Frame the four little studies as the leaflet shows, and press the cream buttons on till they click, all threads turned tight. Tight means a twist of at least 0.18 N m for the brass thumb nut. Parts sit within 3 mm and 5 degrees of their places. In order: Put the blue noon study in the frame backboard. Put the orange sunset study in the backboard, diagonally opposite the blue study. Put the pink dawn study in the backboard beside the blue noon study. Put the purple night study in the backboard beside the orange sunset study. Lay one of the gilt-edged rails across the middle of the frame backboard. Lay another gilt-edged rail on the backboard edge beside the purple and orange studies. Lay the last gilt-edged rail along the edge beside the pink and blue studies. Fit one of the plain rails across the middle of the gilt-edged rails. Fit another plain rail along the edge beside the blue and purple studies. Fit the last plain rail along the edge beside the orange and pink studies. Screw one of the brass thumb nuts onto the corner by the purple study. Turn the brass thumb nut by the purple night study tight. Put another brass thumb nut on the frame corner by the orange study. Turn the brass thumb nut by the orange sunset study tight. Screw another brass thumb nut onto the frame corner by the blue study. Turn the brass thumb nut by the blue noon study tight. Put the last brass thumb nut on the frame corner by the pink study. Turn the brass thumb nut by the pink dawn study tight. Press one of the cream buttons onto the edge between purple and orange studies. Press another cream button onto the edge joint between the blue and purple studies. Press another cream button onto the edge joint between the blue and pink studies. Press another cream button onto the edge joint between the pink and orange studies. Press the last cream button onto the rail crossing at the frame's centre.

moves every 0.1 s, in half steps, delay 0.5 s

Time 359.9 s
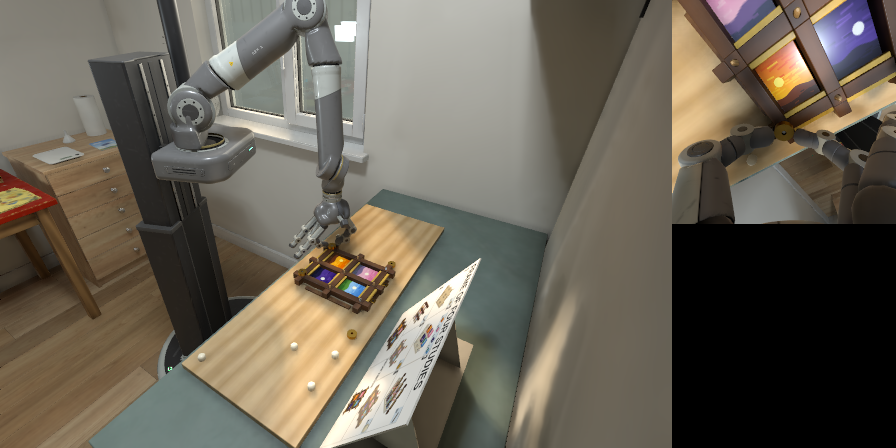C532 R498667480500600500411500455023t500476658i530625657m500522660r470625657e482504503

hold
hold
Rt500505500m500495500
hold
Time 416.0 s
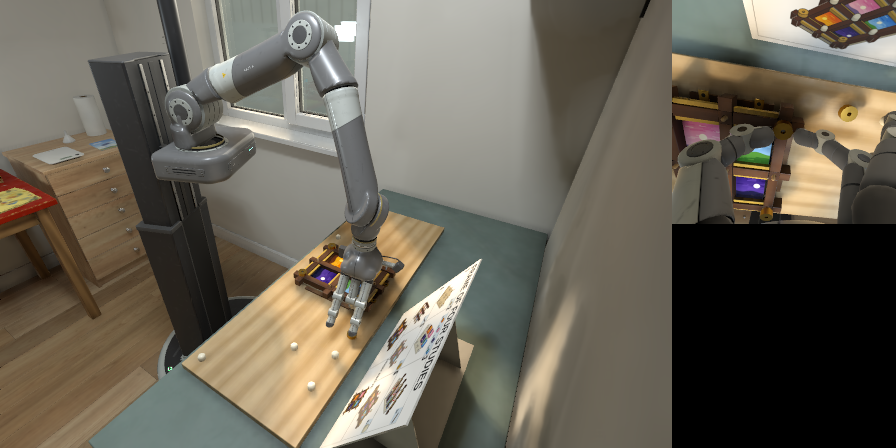C532 R518667419500600500466500406023t500476658i530625657m500522661r470625657e486517466

R497498500500392500500
R499500498500392500500
R500500500501392502500
R500500500501394502500
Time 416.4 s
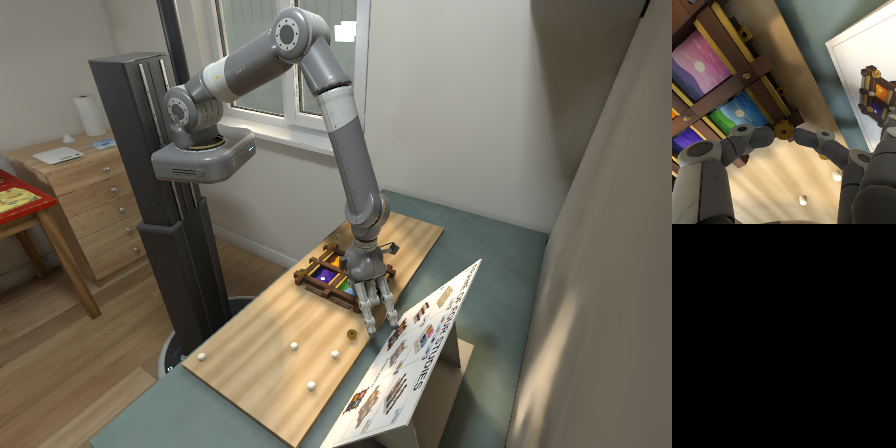C532 R518667419499600500548500412023t500476658i530625657m500522661r470625657e481515457

R500500500500392500500
R500500500500392500500
R500500500500394500500
R500500500500394500500
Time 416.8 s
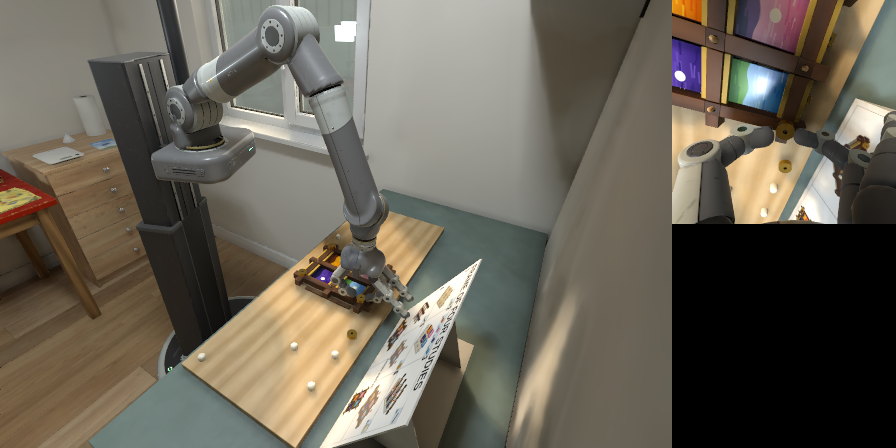C532 R518667419500600499597500477023t500476658i530625657m500522661r470625657e476513448

R500500500500392500500
R500502500500392500500
R498502501501392502500
R500500500501392502500
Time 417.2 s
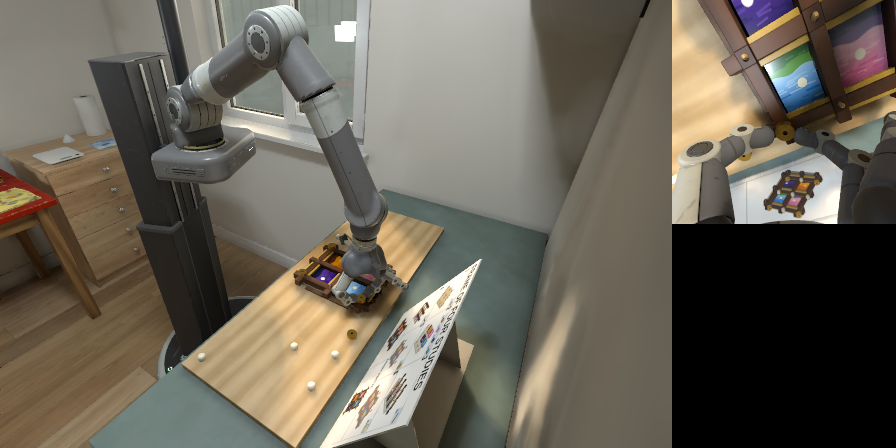C532 R518667419500600499583500556023t500476658i530625657m500522661r470625657e470514440

R500498500500396500500
R500500500502410499500
R500500500502428499500
R499500498500460500500
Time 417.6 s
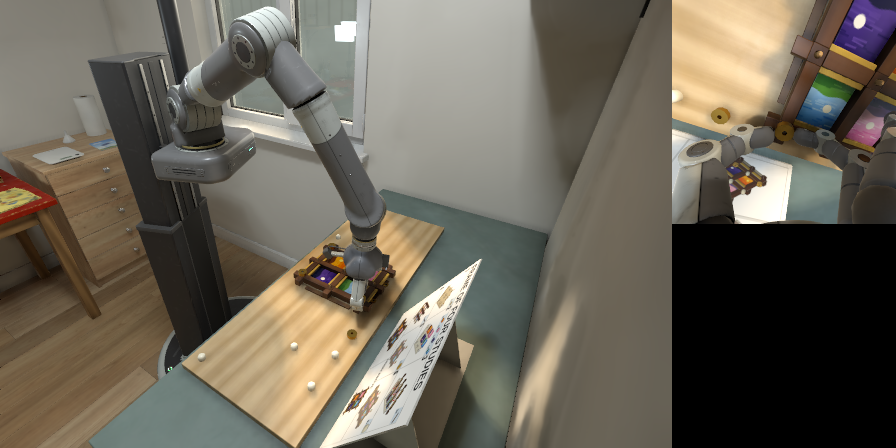C532 R518667419500600499514501599023t500476658i530625657m500522661r470625657e465516432

hold
R501500502500498500500
R501500502500500500500
Rt500503500m500496499
